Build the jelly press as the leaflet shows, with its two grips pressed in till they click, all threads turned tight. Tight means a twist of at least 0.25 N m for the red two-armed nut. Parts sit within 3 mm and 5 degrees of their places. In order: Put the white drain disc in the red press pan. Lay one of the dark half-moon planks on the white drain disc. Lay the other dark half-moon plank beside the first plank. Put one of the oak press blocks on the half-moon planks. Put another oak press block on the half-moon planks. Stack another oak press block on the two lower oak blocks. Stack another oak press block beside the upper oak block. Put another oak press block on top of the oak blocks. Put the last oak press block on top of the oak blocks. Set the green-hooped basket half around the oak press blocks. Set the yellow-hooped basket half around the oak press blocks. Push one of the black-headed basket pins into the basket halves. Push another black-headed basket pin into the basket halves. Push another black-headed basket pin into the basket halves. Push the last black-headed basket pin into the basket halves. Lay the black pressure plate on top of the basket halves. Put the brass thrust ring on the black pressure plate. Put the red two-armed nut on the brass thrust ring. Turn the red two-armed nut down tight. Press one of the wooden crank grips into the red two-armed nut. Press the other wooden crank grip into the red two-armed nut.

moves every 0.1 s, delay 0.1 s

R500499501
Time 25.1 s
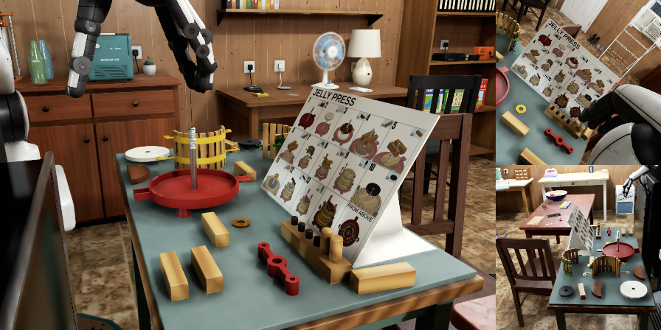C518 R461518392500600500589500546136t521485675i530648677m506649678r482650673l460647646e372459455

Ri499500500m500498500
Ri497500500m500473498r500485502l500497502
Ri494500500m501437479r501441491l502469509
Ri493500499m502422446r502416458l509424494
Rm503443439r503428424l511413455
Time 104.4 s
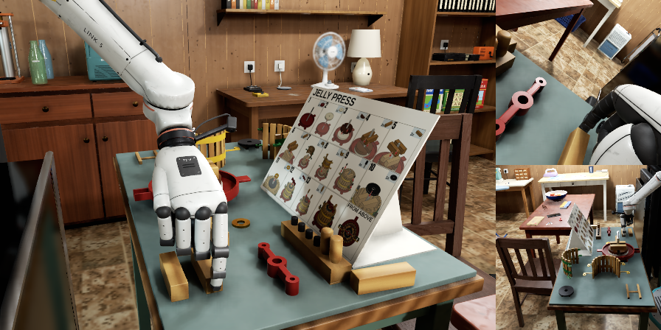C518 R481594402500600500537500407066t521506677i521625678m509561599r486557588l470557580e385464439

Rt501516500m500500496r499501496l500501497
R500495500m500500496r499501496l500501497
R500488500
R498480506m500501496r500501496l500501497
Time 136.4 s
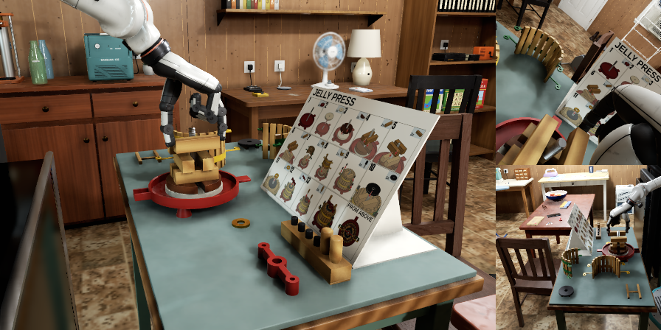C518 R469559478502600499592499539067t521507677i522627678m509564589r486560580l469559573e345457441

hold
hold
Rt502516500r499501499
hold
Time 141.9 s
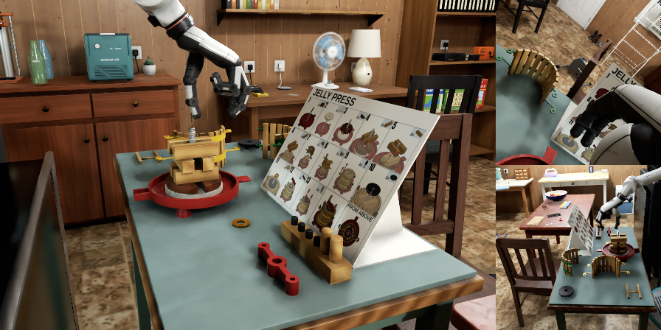C518 R480547494500600499593500536063t521523677i533609678m509606678r486557594l469555585e357457444

R517500521500501499500t500510500i500487500m500488500
R518500521501502499500t500510500i500488500m500494500
R518501521501502499500t500511500i500493500m500495500
R518501521501502499500t500501499i500498499m500498499
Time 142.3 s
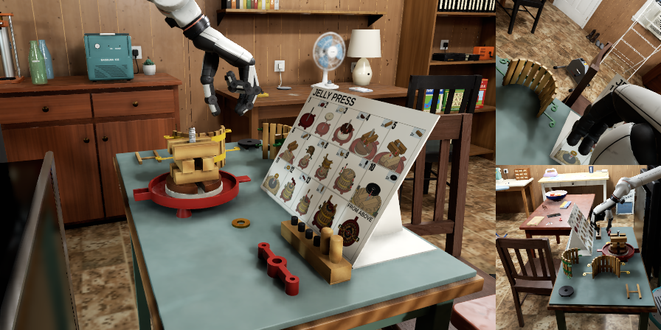C518 R488547504500600499594500534036t521535677i534593679m509592678r486557594l469555585e366459448

R518502521t500505499i500496499m500494499r500501498l501501498
R517502520500502499500t500504500i500499500m500499500r500501500l501500500
R517503521t500504500i500498500m500499500r500500499l501500500
R517503521501502499500t501509498i499496499m500497499r500500497l500500498
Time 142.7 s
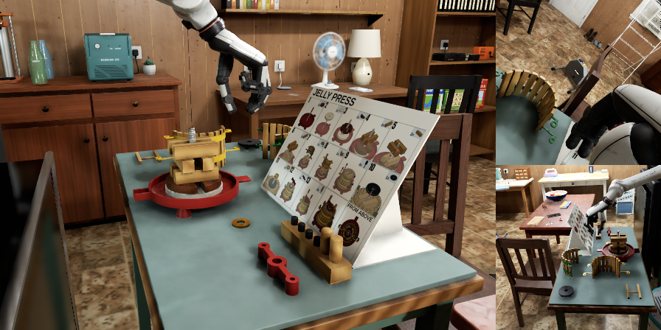C518 R496548513500600499595500531025t521541676i534588678m509588677r486557593l470556584e376461454

R518504520t500501500i500501500m501500500r500499500l500500501
R517505521501501499500m500501500r500500501l500500501
R517506520500502499500m500503501
R517506520
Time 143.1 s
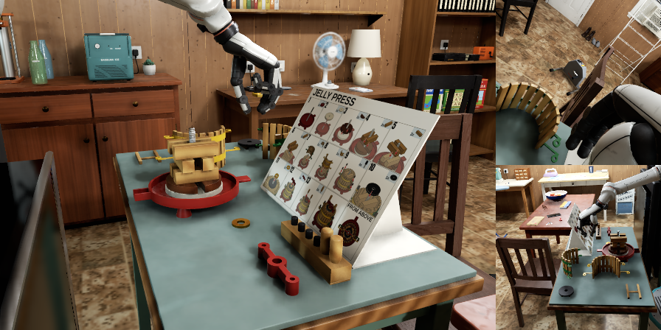C518 R504550523500600499596500529021t522545676i533588678m509588677r486557593l470555584e385466460

R517506520501502499500
R517507520
R517507520501501499500
R517507520500502499500
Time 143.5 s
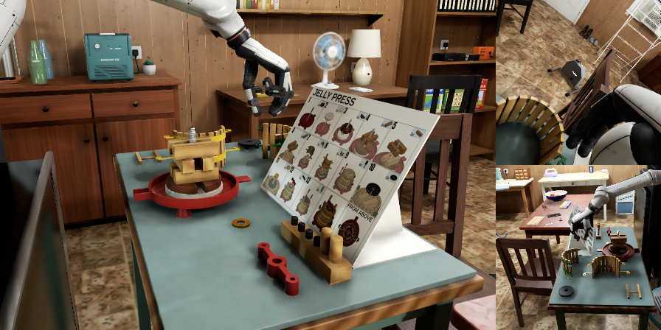C518 R512554532500600499596500527024t522544676i533589678m509589678r486557594l470555585e393472467

R517508520
R516508519501501499500
R516508518501501499500
R516508518501502499500
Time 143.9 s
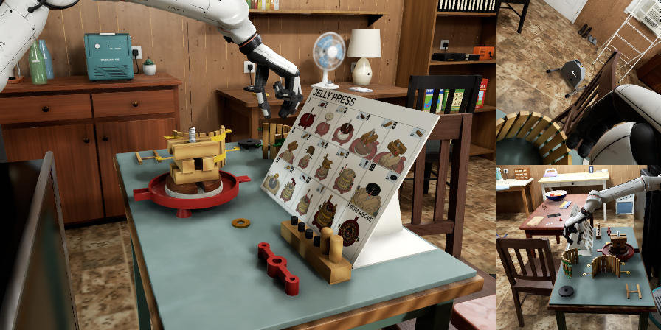C518 R520557541500600499597500525024t522544676i533589678m509589678r486557594l470555585e401480474

R515508518
R513506516500501500500
R512505514500501499500
R511505512501501499500
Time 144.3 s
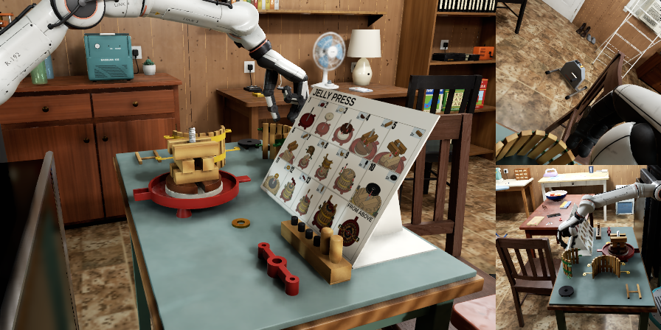C518 R527561550500600499597500522024t522544676i533589678m509589678r486557594l470555585e410492481

R509504511501501499500
R507503508
R505502506
R505501504
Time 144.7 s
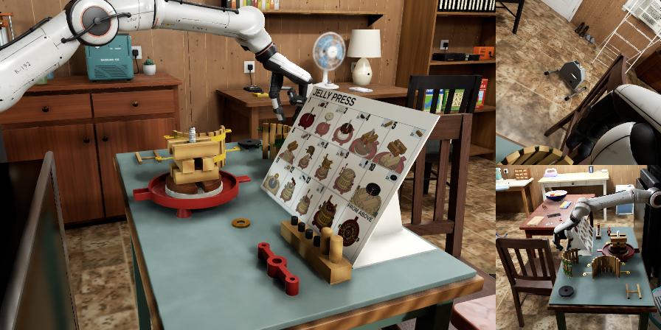C518 R530564555500600500598500521024t522544676i533589678m509589678r486557594l470555585e413498484

R504501504500501500500
hold
hold
hold
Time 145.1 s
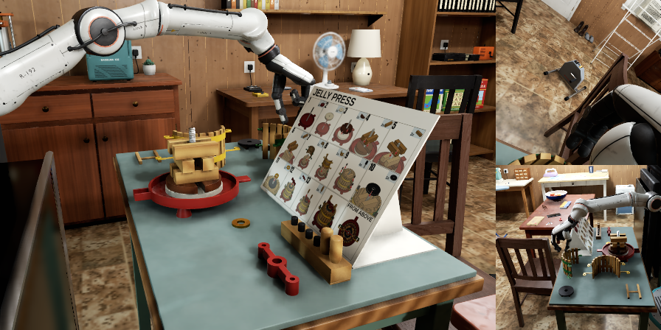C518 R532565556500600499598500520024t522544676i533589678m509589678r486557594l470555585e415502486

hold
R499508499
R499515499
R499517499
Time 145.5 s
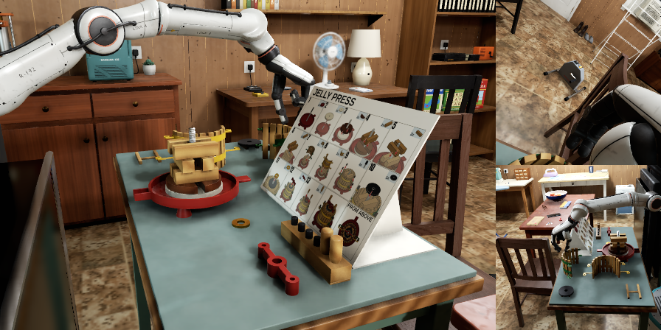C518 R532566556501600499598500520024t522544676i533589678m509589678r486557594l470555585e415502486

R499513499
R500507499
hold
hold
